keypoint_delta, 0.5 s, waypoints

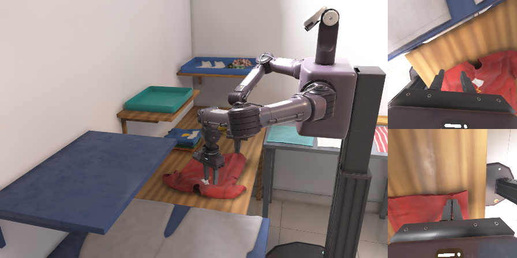R 204 781 1547, 0 100 0, 94 0 -34, 2. L 49 734 1193, 0 100 0, -68 0 73, 40. Base. Camera 1624, -1 39 92, 100 3 0

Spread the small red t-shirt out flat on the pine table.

R517472534506501499498501502 L500500500 B500500500
